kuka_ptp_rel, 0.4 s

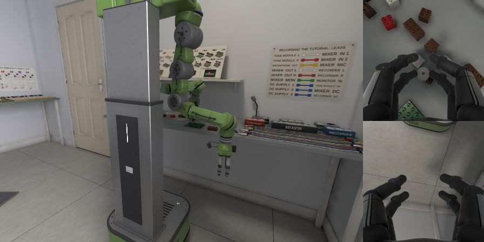R joints 101 -13 -6 102 149 100 36, 36 -435 660, 0 0 -100, 98 22 0, 60, tips 18 -38 147, 18 38 147, -18 38 147, -18 -38 147. L joints -51 -1 49 48 104 121 -41, 469 -59 855, 41 39 -82, 70 -72 0, 18, tips 19 17 147, 18 -17 146, -18 -19 147, -18 19 147. Torso joints 731. Base. Camera -764 -577 1107, 87 42 -24, 44 -90 2

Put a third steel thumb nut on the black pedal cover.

R: PTP_REL {A1 -0.02, A2 0.14, A3 -0.22, A4 0.30, A5 -0.16, A6 0.34, A7 -0.13}
L: PTP_REL {A1 8.50, A2 -14.15, A3 9.95, A4 7.33, A5 -1.40, A6 1.65, A7 -5.25}
L: GRIP(18.7)
L: SET_middle({middle_x 0.0, middle_y 1.4, middle_z -0.6})
L: SET_ring({ring_x 0.0, ring_y -1.5, ring_z -0.3})
SET_torso({t1 -1.3})
